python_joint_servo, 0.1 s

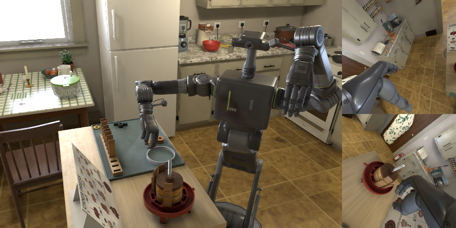R joints 69 71 -54 106 89 -66 -25, 479 -323 253, 22 -13 -97, 60 80 3, 22, tips 15 28 125, 24 65 125, 6 65 125, -10 40 66, -21 39 59. L joints 118 23 -52 57 62 -113 26, 530 214 590, 0 0 -100, -100 0 0, 96, tips 15 12 123, 21 -106 124, 4 -106 125, -13 -107 122, -28 -104 102. Torso joints 363. Base. Camera 1484 210 999, -82 -35 -46, -40 91 3
right.servo_j([1.198, 1.240, -0.935, 1.854, 1.559, -1.156, -0.440])
right.gripper.move(0.022)
right.move_thumb(0.015, 0.028, 0.125)
right.move_index(0.024, 0.065, 0.125)
right.move_middle(0.006, 0.065, 0.125)
right.move_ring(-0.010, 0.040, 0.066)
right.move_little(-0.021, 0.039, 0.059)
left.servo_j([2.054, 0.402, -0.908, 0.999, 1.089, -1.965, 0.451])
left.gripper.move(0.096)
left.move_thumb(0.015, 0.012, 0.123)
left.move_index(0.021, -0.106, 0.124)
left.move_middle(0.004, -0.106, 0.125)
left.move_ring(-0.013, -0.107, 0.122)
left.move_little(-0.028, -0.104, 0.102)
torso.move(0.363)
base.move(0.000, 0.000, 0.000)

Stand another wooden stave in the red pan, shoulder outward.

right.servo_j([1.110, 1.391, -0.931, 1.839, 1.658, -1.066, -0.584])
right.move_little(-0.021, 0.039, 0.060)
left.servo_j([2.053, 0.401, -0.909, 0.998, 1.088, -1.963, 0.449])
